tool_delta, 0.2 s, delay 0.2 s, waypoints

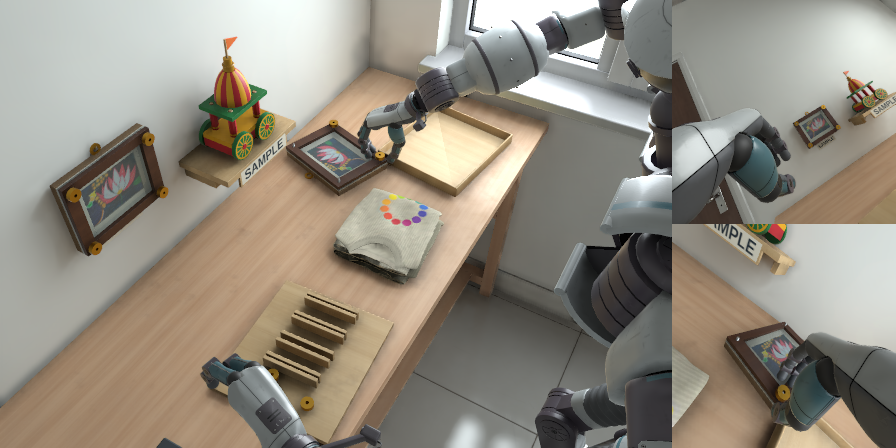R 104 1060 1326, -4 100 3, -89 -5 44, 38, tips 22 29 153, 34 87 155, 9 87 155. L -170 864 517, -56 64 53, 46 77 -44, 24, tips 21 -35 153, 30 -80 155, 6 -80 155. Base. Camera 1112, -1 71 71, 100 1 0

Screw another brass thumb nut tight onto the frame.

R500501500500501490501t500500500i500499500m500501500 L500500501500500500499t500500500m500500500 B500500500
